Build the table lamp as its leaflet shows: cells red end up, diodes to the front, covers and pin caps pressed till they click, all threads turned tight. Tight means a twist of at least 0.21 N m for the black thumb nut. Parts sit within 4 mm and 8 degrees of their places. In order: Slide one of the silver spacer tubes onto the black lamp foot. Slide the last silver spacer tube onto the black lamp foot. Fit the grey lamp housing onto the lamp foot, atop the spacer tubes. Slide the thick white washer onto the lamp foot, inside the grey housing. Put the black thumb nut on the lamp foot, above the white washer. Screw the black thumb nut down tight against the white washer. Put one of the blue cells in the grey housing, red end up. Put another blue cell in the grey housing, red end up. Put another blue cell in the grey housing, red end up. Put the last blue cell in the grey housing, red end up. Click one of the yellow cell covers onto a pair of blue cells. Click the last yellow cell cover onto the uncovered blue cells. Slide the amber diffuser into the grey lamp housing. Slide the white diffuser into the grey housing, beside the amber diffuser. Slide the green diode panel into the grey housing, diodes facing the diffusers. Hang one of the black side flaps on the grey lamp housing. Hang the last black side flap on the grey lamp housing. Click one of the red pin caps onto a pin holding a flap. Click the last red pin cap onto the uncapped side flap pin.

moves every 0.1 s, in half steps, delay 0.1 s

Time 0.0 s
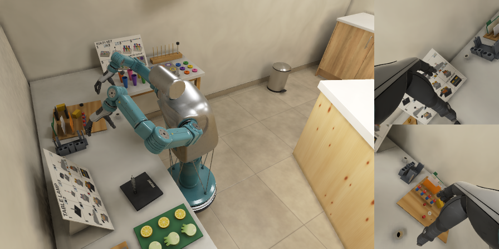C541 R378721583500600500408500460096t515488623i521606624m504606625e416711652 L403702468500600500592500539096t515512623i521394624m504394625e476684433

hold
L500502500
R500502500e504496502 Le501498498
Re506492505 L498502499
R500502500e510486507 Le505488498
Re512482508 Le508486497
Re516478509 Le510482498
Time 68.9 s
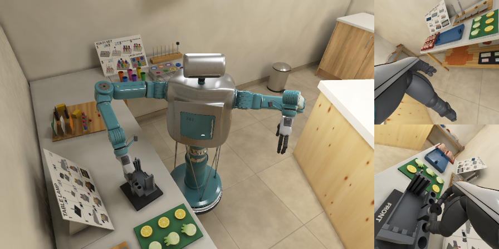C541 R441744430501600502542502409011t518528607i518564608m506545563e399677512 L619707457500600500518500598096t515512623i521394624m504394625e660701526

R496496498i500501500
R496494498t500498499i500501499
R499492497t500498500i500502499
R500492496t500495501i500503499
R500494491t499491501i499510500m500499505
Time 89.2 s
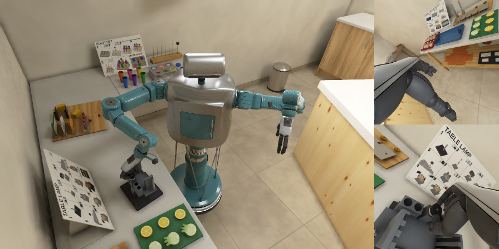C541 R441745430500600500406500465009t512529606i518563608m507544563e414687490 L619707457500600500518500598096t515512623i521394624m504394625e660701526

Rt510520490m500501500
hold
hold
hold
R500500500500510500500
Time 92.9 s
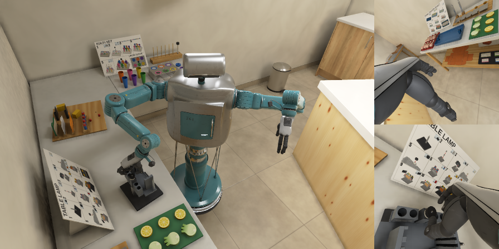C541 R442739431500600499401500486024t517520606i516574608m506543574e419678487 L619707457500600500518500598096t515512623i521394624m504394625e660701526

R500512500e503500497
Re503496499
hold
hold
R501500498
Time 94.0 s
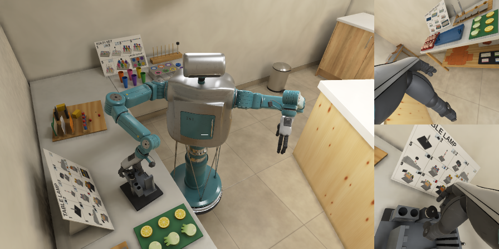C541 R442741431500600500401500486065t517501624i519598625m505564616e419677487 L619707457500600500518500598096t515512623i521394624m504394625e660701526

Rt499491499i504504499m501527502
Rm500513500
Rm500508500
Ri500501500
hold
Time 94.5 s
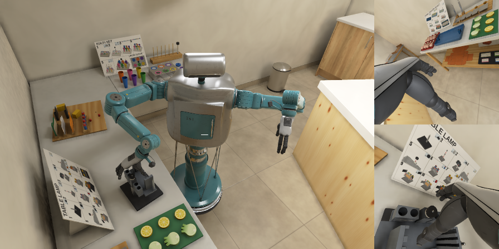C541 R442741431500600500401500486096t515488623i524606624m506606625e419677487 L619707457500600500518500598096t515512623i521394624m504394625e660701526

R499500502500498500500t500504501i500491501m500496500
R500496509500492500500t500509501i500485501m500490500
R500488520500484500500t500512501i500486501m500488500
R500480533500474500500t500512500i500494500m500488500
R500476544500464500500t500505500i500497500m500495500
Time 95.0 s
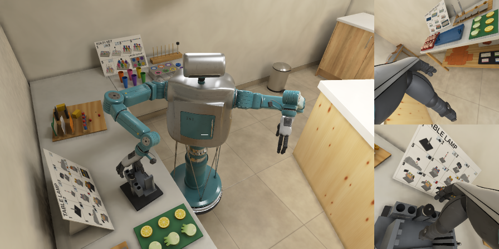C541 R442739435500600500403500474078t515500624i524591625m506594625e415675491 L619707457500600500518500598096t515512623i521394624m504394625e660701526

R499472550502456501500t500502500i500499500m500499500
R500474555502454501500t500502500m500498500
R499482550500458500500
R500496539501466498500
R501514527503478499500
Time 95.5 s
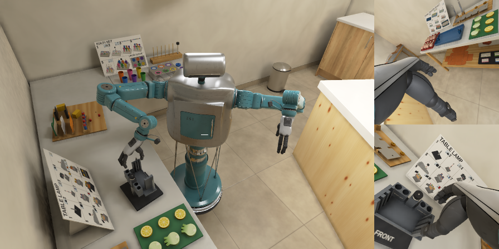C541 R442734448500600500420500440072t515503624i524590625m506590625e404674506 L619707457500600500518500598096t515512623i521394624m504394625e660701526

R500526515502488501500
R499528506
R499522502
hold
hold
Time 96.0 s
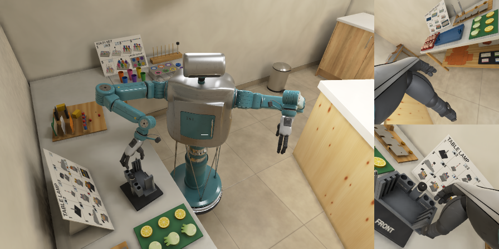C541 R442739450500600500423500436071t515503624i524590625m506590625e402677507 L619707457500600500518500598096t515512623i521394624m504394625e660701526

hold
hold
hold
R501500498
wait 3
R492500494
R484502486e495498506
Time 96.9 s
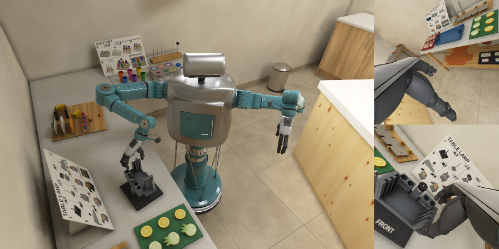C541 R441739449500600500423500436071t515503624i524590625m506590625e402677507 L619707457500600500518500598096t515512623i521394624m504394625e660701526

R481502485e499494508
R482500486e498496505
R486500487t500505501
R489500491t500508501
R491498491t501511501
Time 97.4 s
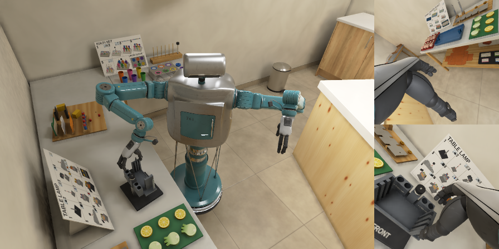C541 R439740447500600501423501436079t514496624i524590625m506590625e402677508 L619707457500600500518500598096t515512623i521394624m504394625e660701526

R495500496t501513501
R508500506t501515501
R521500516t502516501
R518500514t502514501
R508500506t502509500
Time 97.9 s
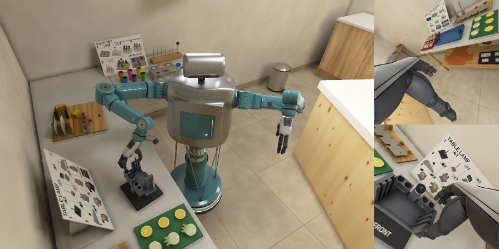C541 R441739449500600500423500436068t514507624i524590625m506590625e402676507 L619707457500600500518500598096t515512623i521394624m504394625e660701526

hold
Rt502502500
Rt502500500
R500492500t500501500i500494500m500494500
R500478500t500499500i500488500m500489500
R500462500i500487500m500488500
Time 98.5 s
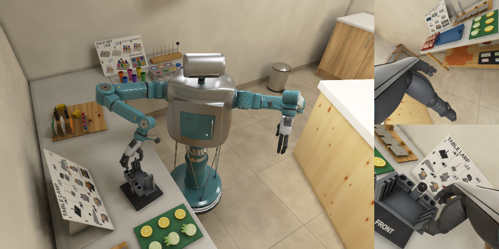C541 R442737449500600500423500436060t516510624i524585625m506585625e402676507 L619707457500600500518500598096t515512623i521394624m504394625e660701526

R500450500t499500500i500497500m500496500
R500450500t500512499i500498500m500498499
R500460500t500501500i500498500m500498500
R500476500t500504500i500495500m500495500
R500490500t500503500
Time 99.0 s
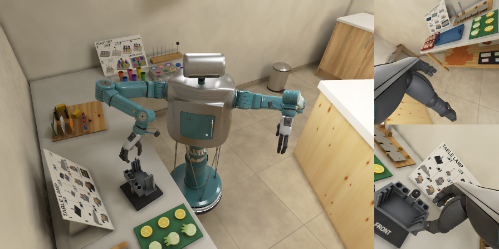C541 R442727449500600500423500436048t515515624i524578625m506578625e402672509 L619707457500600500518500598096t515512623i521394624m504394625e660701526

Rt500513498i499495499m500496499
Rt502527494i499489498m500490497
Rt500501500i500500501m500499500
Ri501503501 B500500499
B500500492
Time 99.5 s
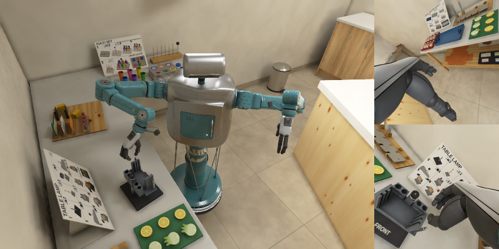C541 R442726449500600500423500436026t516529622i523570625m506571624e403672509 L619707457500600500518500598096t515512623i521394624m504394625e660701526

B500500480
B500500466
B500500453
B500500442
B500500435
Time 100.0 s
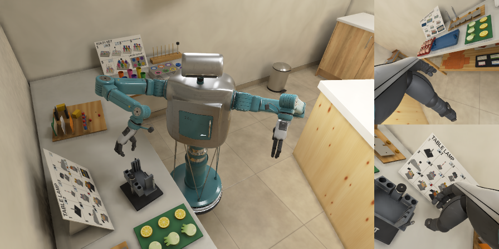C541 R430726461500600500416500446039t515520624i524574626m506574625e398672528 L606707446500600500530500596096t515512623i521394624m504394625e655701506

B500500431
B500500429
B500500431
B500500437
B500500445
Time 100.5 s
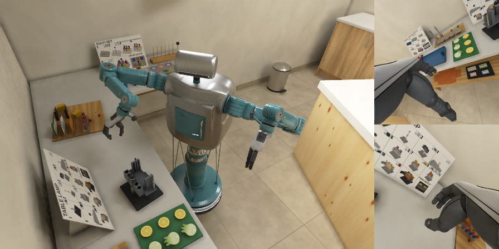C541 R409726490500600500404500470039t515520624i524574626m506574625e396672564 L576707430500600500554500584096t515512623i521394624m504394625e638701475

B500500455
B500500467
B500500481
hold
hold
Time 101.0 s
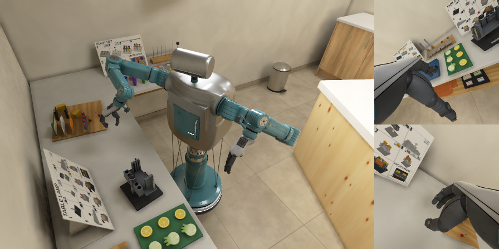C541 R402726507500600500401500483039t515520624i524574626m506574625e398672578 L559707424500600500565500576096t515512623i521394624m504394625e630701463

R487506509500498500500 B500500500
R469514521500494500500
R452524533500490500500
R441528539500488500500
R424536551500482500500
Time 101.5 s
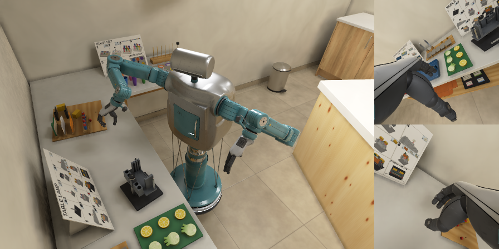C541 R395730512500600501402500478039t515520624i524574626m506574625e398677589 L559707424500600500565500576096t515512623i521394624m504394625e630701463

R408544564500478500500
R397550572500476500500
R396550571499476502500
R394548571499476502500
R396548570499476502500
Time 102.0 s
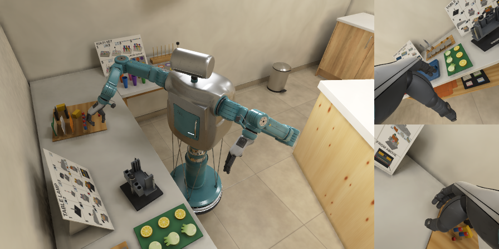C541 R370742529500600501409501459039t515520624i524574625m506574625e405690613 L559707424500600500565500576096t515512623i521394624m504394625e630701463

R402546566500476500500
R412542559500478500500
R431532546497484501500
R447524535499488502500
R459518528499490502500
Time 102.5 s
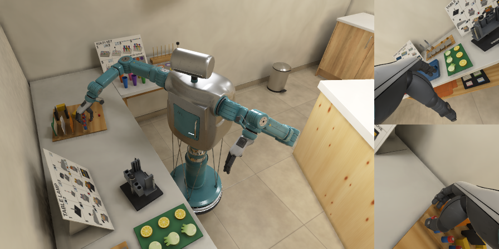C541 R347753544500600500418500443039t515520624i524574625m506574625e408692617 L559707424500600500565500576096t515512623i521394624m504394625e630701463

R469514521499492502500
R482508512
hold
R500500500
hold
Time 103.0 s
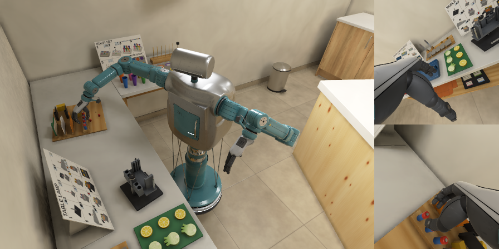C541 R342755548500600500421500439039t515520624i524574625m506574625e407692617 L559707424500600500565500576096t515512623i521394624m504394625e630701463

hold
hold
R501510498501500498500t500503500i500497500m500498500
R499520497t500505500i500495500m500496500
R499528497i500495500m500496500
R499528497t500504500i500494500m500496500
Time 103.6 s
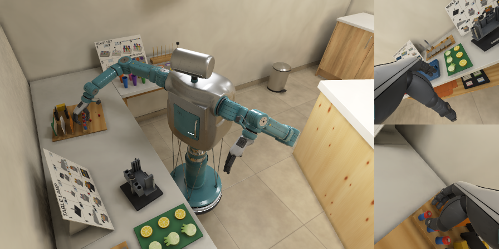C541 R342760548500600500421501439030t515524624i524570626m506570625e407693616 L559707424500600500565500576096t515512623i521394624m504394625e630701463

R500526500t500503500i500494500m500496500
R500524500t500503500i500494500m500496500
R500518500t500503500i500494500m500496500
R500512500t499503500i500494500m500496500
Rt499503500i500494500m500496500
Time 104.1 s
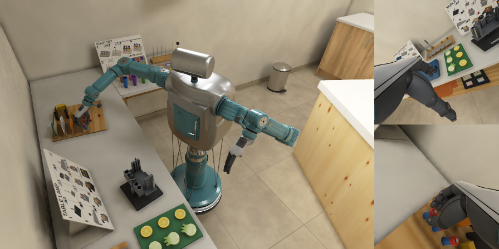C541 R342764548500600500421501439020t516528624i524561626m506565625e406693614 L559707424500600500565500576096t515512623i521394624m504394625e630701463

R500502500t500504500i500494500m500496500
Rt500504500i500494499m500496500
Rt500504500i500494499m500496500
Rt500502500i499494500m500496500
Ri499499500m501500500
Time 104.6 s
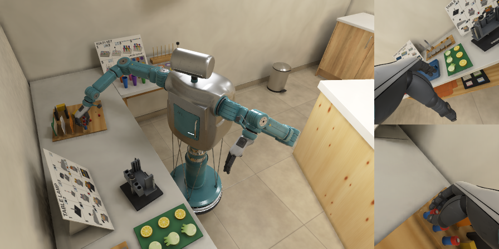C541 R342765548500600500421500439011t515531625i525554626m506560625e406693614 L559707424500600500565500576096t515512623i521394624m504394625e630701463

Rt501506498i499499499m500499499
R500492500t501510497i499498498m500497498
R500480500t501511497i499497498m500495498
R503462497i499496498m500493497
R509448491i499496499
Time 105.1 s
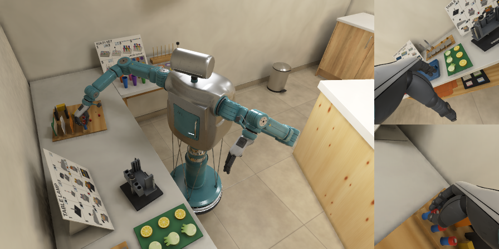C541 R342760548500600500421500439008t516534624i524553625m507561625e407693615 L559707424500600500565500576096t515512623i521394624m504394625e630701463

R524444471500496500500
R546448446500490500500i499497499
R564458426500486500500
R575464411499484502500
R583470403500482500500
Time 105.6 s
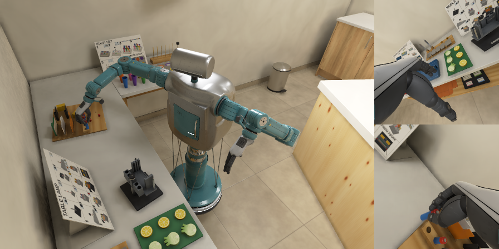C541 R355748532499600500427499432008t516534624i523553625m507560625e405691614 L559707424500600500565500576096t515512623i521394624m504394625e630701463

R585472402500482500500e477484454
R585472402498482499500e477480448
R585470402498482499500e476476437
R584472402498482499500e477476428
R583472403500484500500e480476423
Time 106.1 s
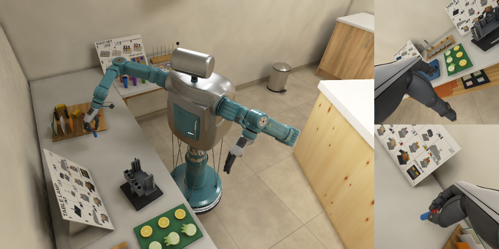C541 R377740506499600499439499421008t516534624i523553625m507560625e399686598 L559707424500600500565500576096t515512623i521394624m504394625e630701463

R585472404500484500500e484476414
R585472402498482499500e489474412
R585472402498482499500
R584472402497482501500
R583472403497482501500t500508497i500498499
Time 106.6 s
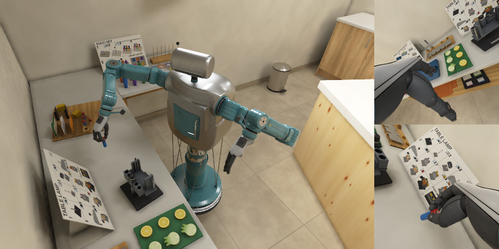C541 R399733480499600499452498412008t516534624i523553625m507560625e397680574 L559707424500600500565500576096t515512623i521394624m504394625e630701463

R585472404498482499500e517478398
R585470404500482500500e526474398
R584470402497482501500e536474396
R584470402497482501500
R585472404498482499500
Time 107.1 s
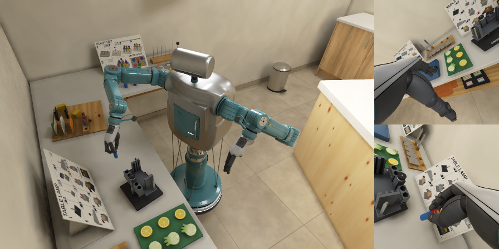C541 R421725454499600498467498406008t516533623i524553624m507560625e404674547 L559707424500600500565500576096t515512623i521394624m504394625e630701463

R585472404498484499500
R583474403497484501500
R583480403497482501500t499508498i500499500m499493497e573500410
R579488406497482501500e579506417
R570502417497486501500e576516429
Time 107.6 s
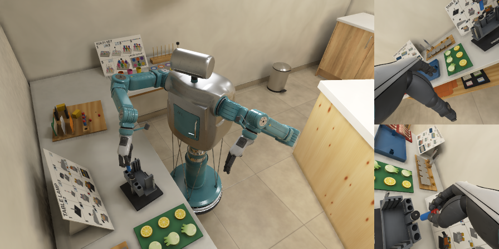C541 R443720428499600497483497402008t515534624i524553625m506560625e422674522 L559707424500600500564500576096t515512623i521394624m504394625e629701463

R555524435498488499500
R537542457498492499500
R516550479e514544482
R503548493t499506498i499500500e500536496
R498538499t499505499m500494497
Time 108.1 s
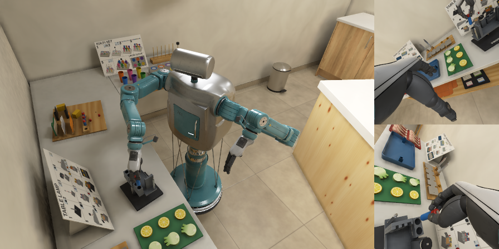C541 R452729417500600497489497401008t515534624i524553625m506560625e432683513 L559707424500600500565500576096t515512623i521394624m504394625e630701463

R497524501
hold
hold
hold
hold
R502500501504500502500
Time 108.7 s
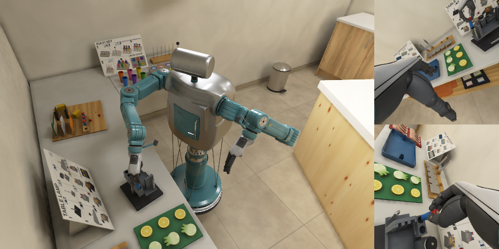C541 R452732418500600496488496401009t515533624i523553625m506560625e431684513 L559707424500600500565500576096t515512623i521394624m504394625e630701464

R505504502509500504500
R508506501511500505500
R506510501509500504500
R502510501
R500512500
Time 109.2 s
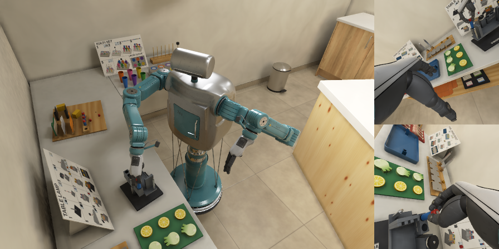C541 R453734418497600504488503401009t515533624i523553625m506560625e435685510 L559707424500600500565500576096t515512623i521394624m504394625e630701464

R500512500
R500512500
R500512500
R500512500
R500512500
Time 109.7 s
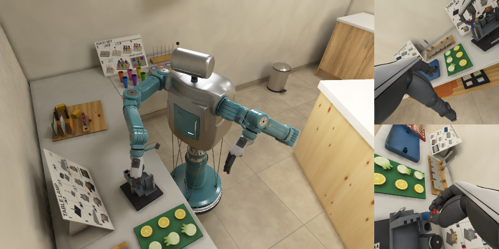C541 R453738418497600504488503401009t515533624i523553625m506560625e435686510 L559707424500600500565500576096t515512623i521394624m504394625e630701463

R500510500
R500510500
R500512500e497516501
R500512500e497518501
R500512500
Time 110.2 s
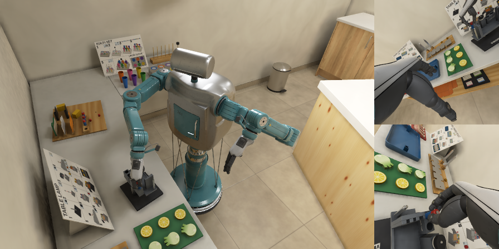C541 R453741418497600503488503401009t515533624i523553625m506560625e435689510 L559707424500600500565500576096t515512623i521394624m504394625e630701463

R500510500
R500510500
R500512500
R500512500
R500508500
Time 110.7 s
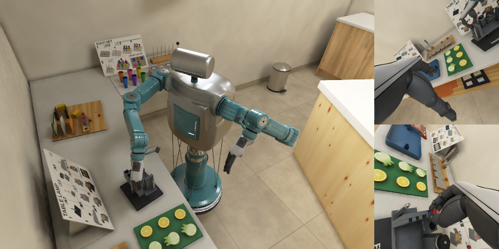C541 R453744418497600503488503401009t515533624i523553625m506560625e435691510 L559707424500600500565500576096t515512623i521394624m504394625e630701463

R500504500
hold
hold
Rm500496499
Rt500503499m500498499
R500498500t500499500m500500499
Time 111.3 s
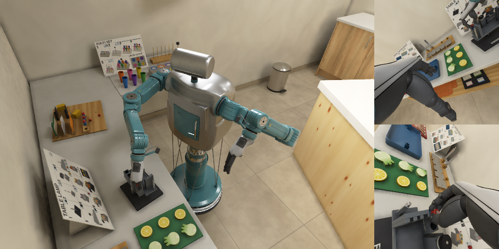C541 R453744418497600503488503401009t515533624i523553625m506560625e435691510 L559707424500600500565500576096t515512623i521394624m504394625e630701463

R500496500i500501500m500501500
R500494500t500498500i500502500m500501500
R500482500t500498500i500503500m500502500
R499468502t500496500i500504500m500503500
R494448508t500492500i500515500m500509500
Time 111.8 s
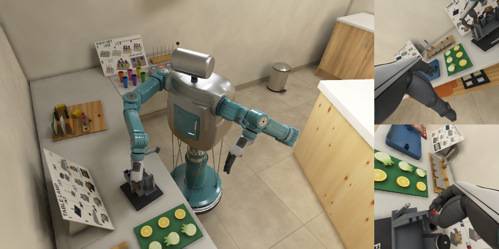C541 R453742418497600503488503401014t515530624i523555625m506562625e434690510 L559707424500600500565500576096t515512623i521394624m504394625e630701463

R486438518498502499500t500489500i500518500m500512500
R462446545t500492500m500509500
R439464571501504498500
R420486591501506498500e407482581
R414502599500506500500
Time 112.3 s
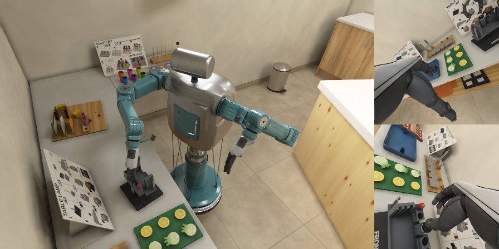C541 R444729430498600502486502401039t514520624i523573625m506574625e418683523 L559707424500600500565500576096t515512623i521394624m504394625e630701463

R411516605501506498500t501500500
R410522607501506498500
R410524607501506498500e437514610
R411524605e449512613
R413524606503506499500e461512616
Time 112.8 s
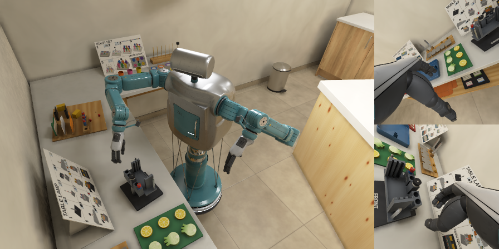C541 R418734460498600501481501402039t515520624i523574625m506574625e400686553 L559707424500600500565500576096t515512623i521394624m504394625e629701463

R413526606503506499500e473514615
R411524605500506500500e482514617
R411526605500506500500e492516615
R412524603501506498500e502514608
R414522604501506498500e510512605
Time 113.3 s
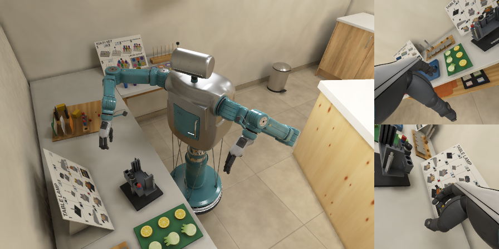C541 R397740485499600501476501403039t515520624i523574625m506574625e396690584 L559707424500600500565500576096t515512623i521394624m504394625e630701464

R413522606500506500500e517510600
R412524603500506500500e522508589
R412524603500506500500
R412522603500506500500
R412522603500506500500
